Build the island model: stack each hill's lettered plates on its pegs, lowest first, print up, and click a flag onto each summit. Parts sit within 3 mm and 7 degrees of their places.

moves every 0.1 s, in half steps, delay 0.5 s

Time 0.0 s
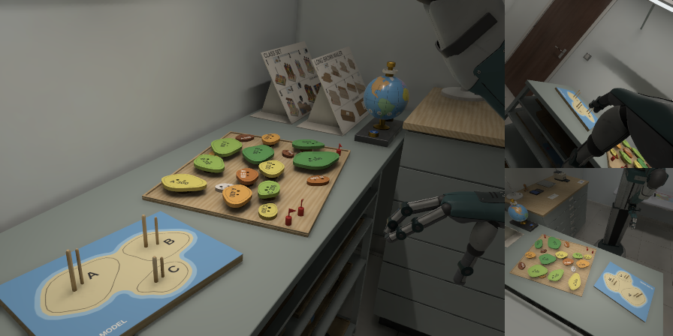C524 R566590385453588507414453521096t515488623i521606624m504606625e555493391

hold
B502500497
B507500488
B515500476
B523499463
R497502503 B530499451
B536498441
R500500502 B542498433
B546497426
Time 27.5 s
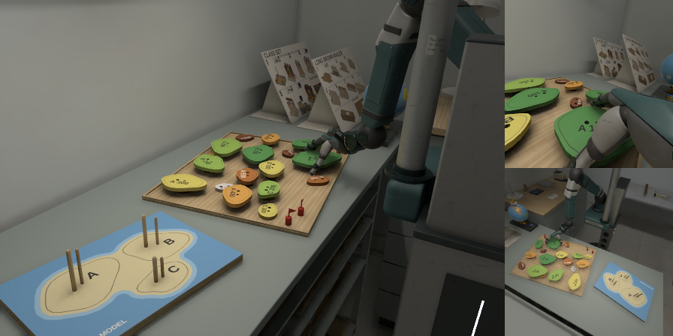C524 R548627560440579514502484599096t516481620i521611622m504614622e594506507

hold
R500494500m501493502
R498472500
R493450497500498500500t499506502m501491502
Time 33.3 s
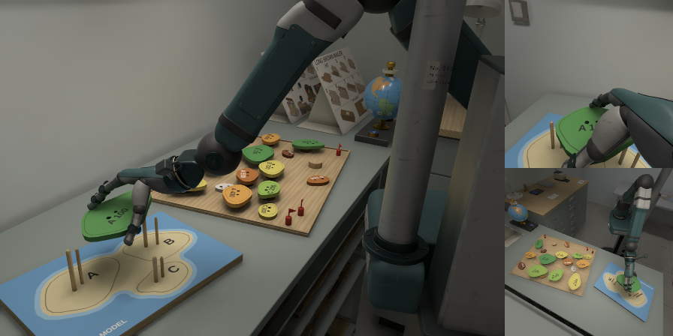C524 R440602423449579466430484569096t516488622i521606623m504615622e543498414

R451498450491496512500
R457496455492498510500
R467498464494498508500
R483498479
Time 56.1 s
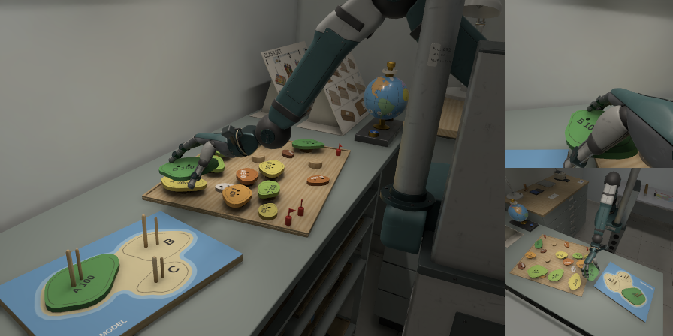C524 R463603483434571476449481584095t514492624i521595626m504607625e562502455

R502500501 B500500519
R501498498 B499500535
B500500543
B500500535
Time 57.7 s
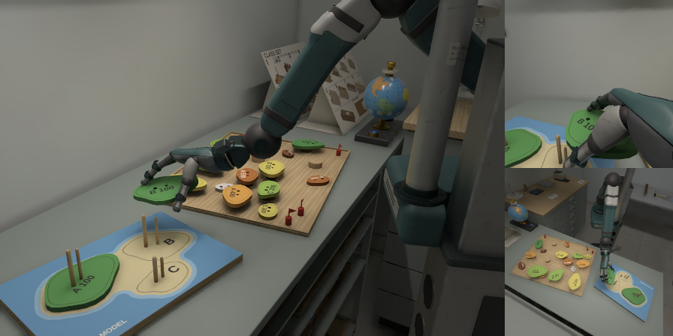C524 R456604455442570459429480568095t514492624i521595626m504607625e559503454

hold
hold
hold
hold
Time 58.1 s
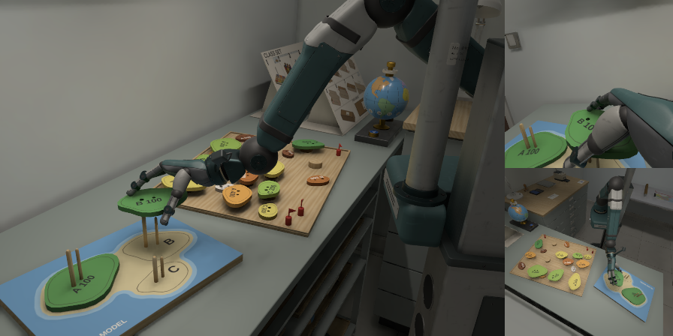C524 R452603443438563452428480566095t514492624i521595626m504607625e556506450

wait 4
R504514499500500502500
R507530496
R507536496
R503526497
R502514500
hold
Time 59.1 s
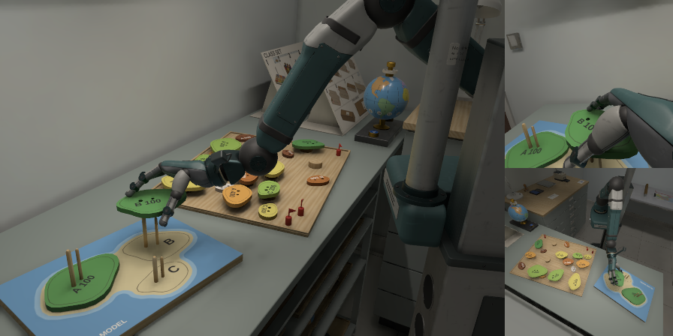C524 R452603442438563452428480566095t514492624i521595626m504607625e556506449

hold
hold
R500508500
R500516500
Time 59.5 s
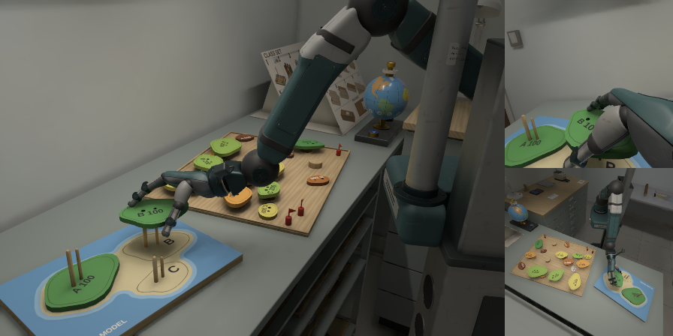C524 R453609441438562452428479566094t514492624i521595626m504607625e554510449

R500520500
R500522500
R500530500
R502542500
R502544500
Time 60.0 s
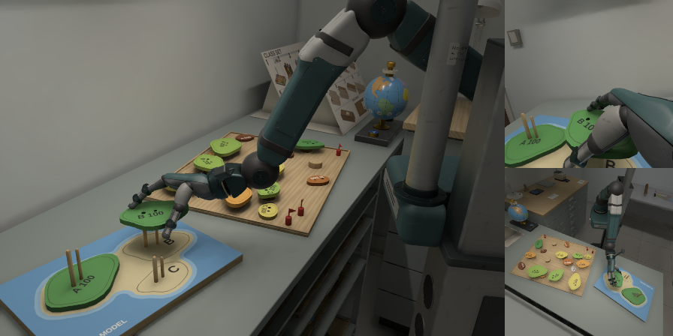C524 R453610441438562452428479566094t514492624i521595626m504607625e553511449

R500538500
R500522500
hold
hold
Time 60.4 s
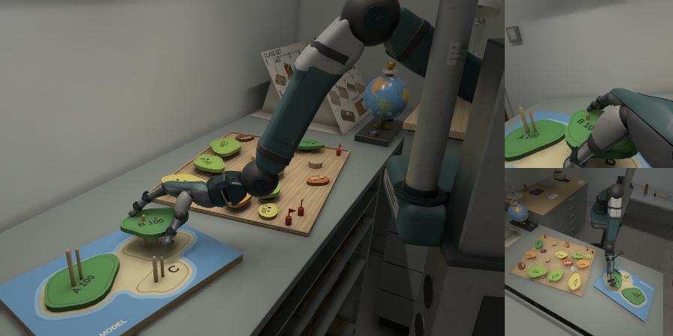C524 R453616441438562452428479566094t514492624i521595626m504607625e551514449

hold
Rt500504501i499500500m501493501
Rt499500500i500501500m500500501
Rt500498499i500502500m500502499
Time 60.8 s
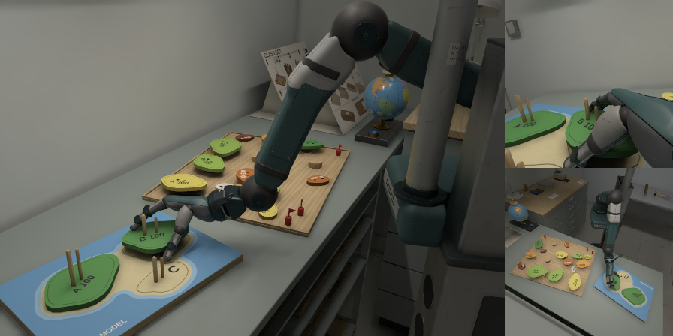C524 R453623441438562452428479566094t514492624i521595626m504607625e547520449

Rt500496499i500504500m500504497
Rt500490495i500511497m500510493
Rt500489494i500514494
Rt500492495i500511494m501503498
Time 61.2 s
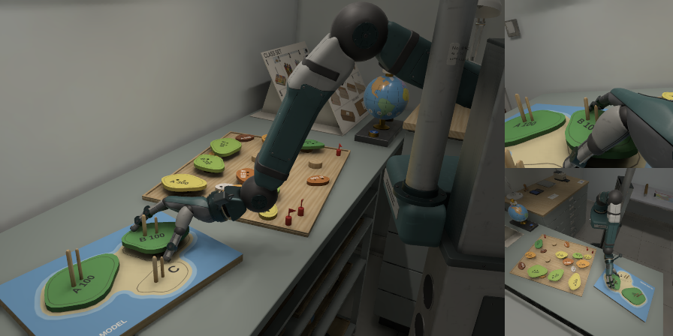C524 R453623441438562452428479566095t515492624i521595626m504608625e547520449

Rt500496498i501509495m501497501
Rt500499500i501505497
Rm500498501
R500484500
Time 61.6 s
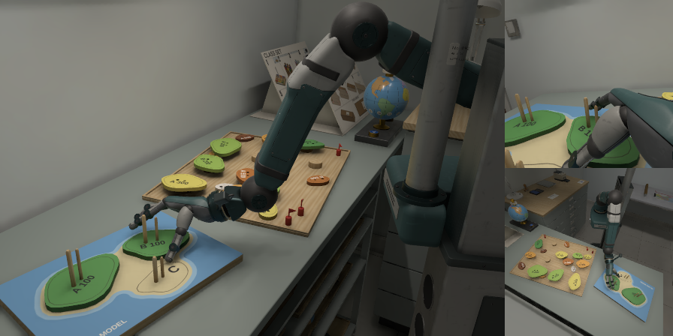C524 R453623441438562452428479566096t515485622i521603625m503615621e547520449

R500452500
R501422506
R499406515504500499500
R494420545513502495500
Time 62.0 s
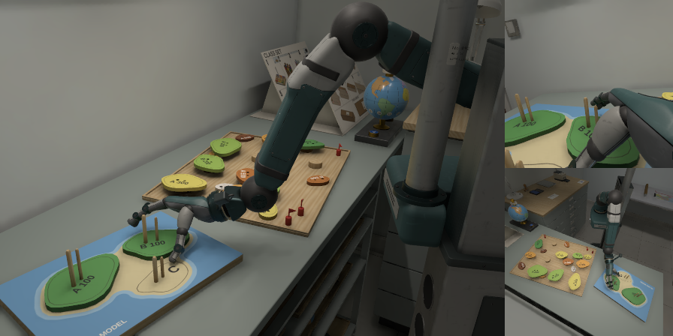C524 R453623441438562452428479566096t515480619i521613620m504614620e547520449

R485450586525504492500
R480478618534504488500
R477490633538504485500
R478492636537502483500
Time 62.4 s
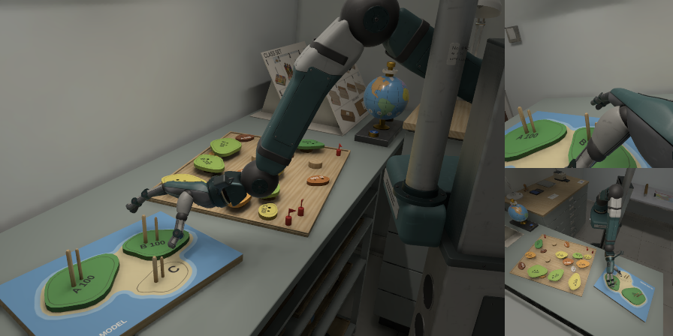C524 R453612442438562452428479566096t515480619i521613620m504614621e551514449

R479492638537502481500
R479494638534500480500
R479494638534498480500
R478492636532496480500
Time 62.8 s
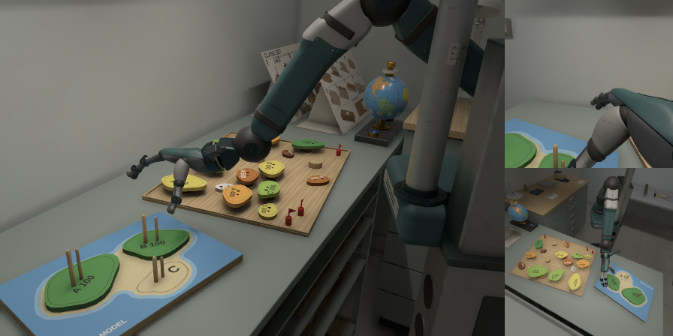C524 R450604461441574466428472563096t515480619i522613620m504614621e557506455

R480494634532496480500
R482494617527496482500
R487496593519496485500
R494496561512498491500
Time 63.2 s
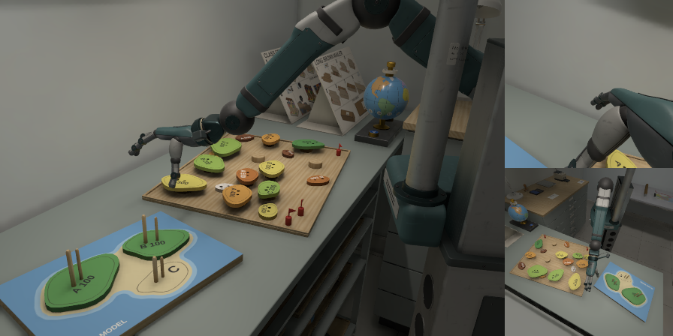C524 R445603488452587486424467555096t515480619i522613620m504614621e557508465

R499498529507498496500
hold
hold
Ri500501499
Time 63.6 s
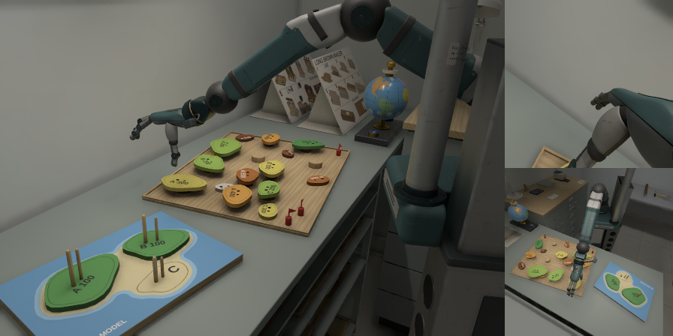C524 R441602514465593503418467546096t515480619i522613620m504614621e555515474

Rt517511504i500506497m500503500
Rt549541500i502511494m500509498
Rt561574483i504522485m500527491
Rt540595462i505523481m500532486
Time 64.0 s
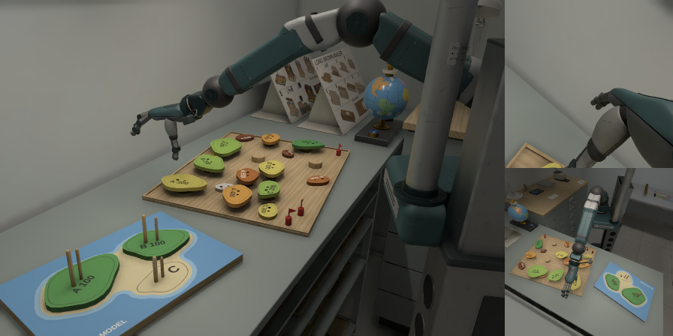C524 R440602520467594507416467543096t515480619i522613620m504614621e554518477

Rt498588455m500525486
Rt480555470
Rt482522489i500503496m500506494
Rt492503501i496491509m500496504
Rt494488509i491462526m499458521
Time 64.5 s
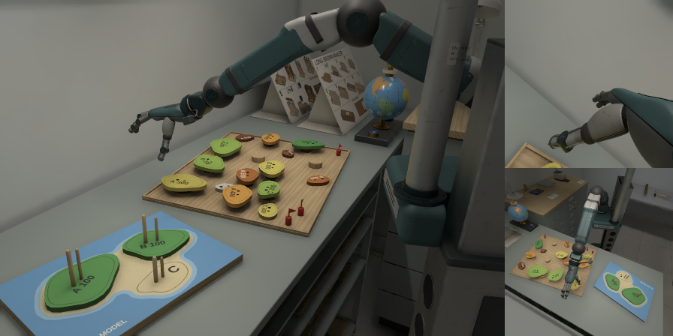C524 R440602520467594507416467543096t561514620i523625613m504626618e554518477

Rt487474513i491429529m500409509
Rt476461508i495420516m502404470
Rt467456497m503437450
Rt475469493i500474497
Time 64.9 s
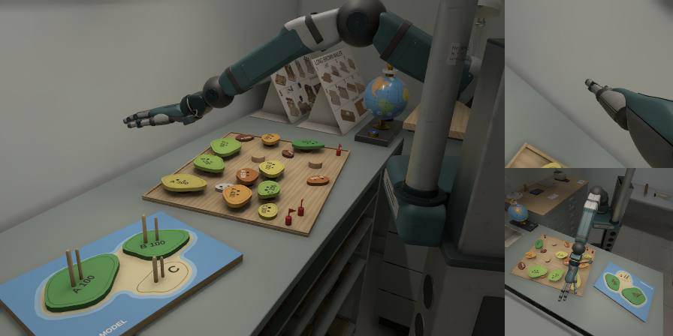C524 R440602520467594507416467543033t564599576i527642598m504651604e554518477

Rt484482493i500494499
Rt493496496i500498500m500499496
Rt497498498i500497499 B500500499
Rt498498499i500495499 B497500489
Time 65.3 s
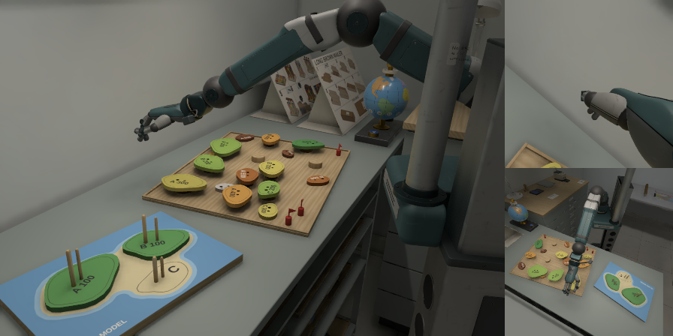C524 R440602520467594507416467543000t548577589i516578629m504565614e554518477

B493500472
R502498501 B488500453
R503498503 B486501443
B486501443
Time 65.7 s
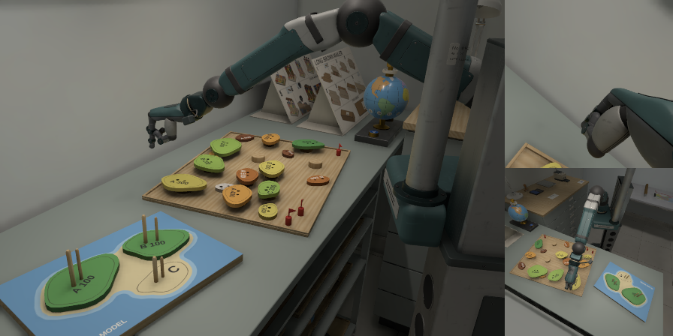C524 R440602520467594507416467543000t523546582i517553626m506544575e554518477

B488501454
R500500498 B493500474
B500500486
R500500498 B510500481
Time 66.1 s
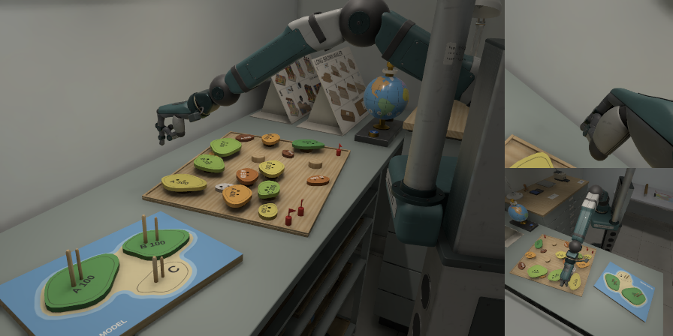C524 R446602529468594510419467549000t521544581i517547624m506544575e557518479

B520499463
R503500505 B528499447
B530499444
B525499452
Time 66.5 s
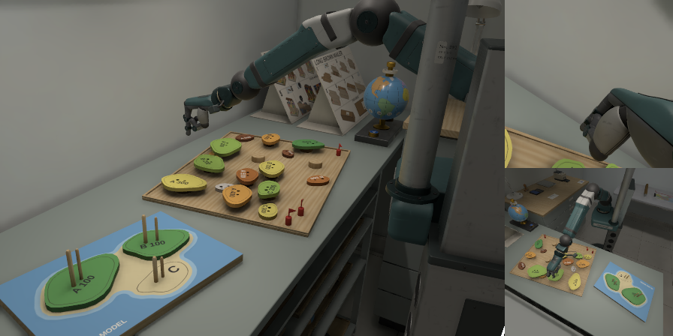C524 R460602547469594514427467559000t521544580i517547624m506544575e563518483

B515500468
R497498497500500500500
R495500495
hold
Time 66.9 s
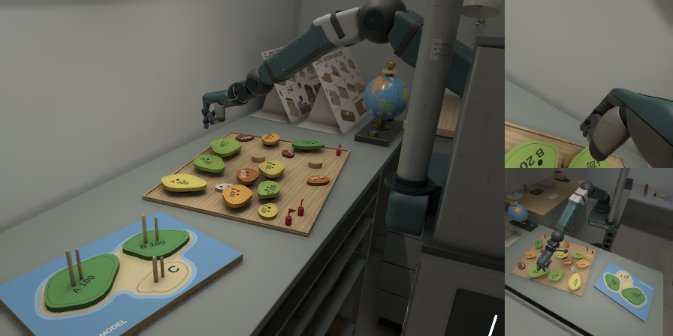C524 R474602567471594517432467566000t521544580i517547624m506544575e570518494

R502500500
hold
hold
hold
